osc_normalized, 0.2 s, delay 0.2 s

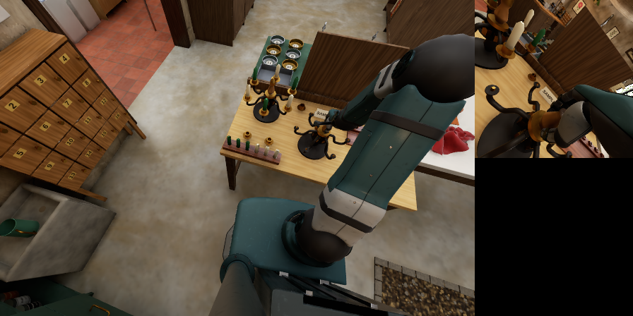R 558 -136 180, 1 -9 -100, 99 -17 2, 25, tips 15 26 124, 23 67 125, 6 65 125. Base. Camera 1 184 886, 43 8 -90, 17 -98 0

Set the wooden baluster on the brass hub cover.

[0.000, 0.000, 0.000, 0.000, 0.000, 0.000, 0.77, -0.002, -0.072, 0.017, 0.004, 0.028, 0.008, 0.001, 0.031, 0.013, 0.000, 0.000, 0.000]
